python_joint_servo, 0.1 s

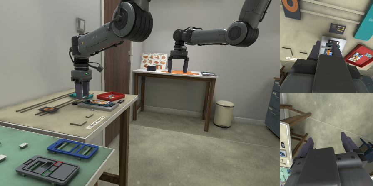R joints 8 -4 -13 89 -14 -98 27, 462 -120 165, 0 0 -100, 0 -100 0, 94. L joints -7 1 34 87 -29 -80 53, 323 436 56, 0 0 -100, 86 -51 0, 42. Torso joints 648. Base. Camera -489 376 268, 94 -26 -24, -25 -97 4
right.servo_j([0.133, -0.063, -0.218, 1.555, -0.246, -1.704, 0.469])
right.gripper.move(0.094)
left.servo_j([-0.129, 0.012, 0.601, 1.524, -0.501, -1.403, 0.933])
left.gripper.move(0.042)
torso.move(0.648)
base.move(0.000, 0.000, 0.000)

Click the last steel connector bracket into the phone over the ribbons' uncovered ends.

left.servo_j([-0.150, 0.001, 0.513, 1.548, -0.452, -1.401, 0.973])
left.gripper.move(0.032)
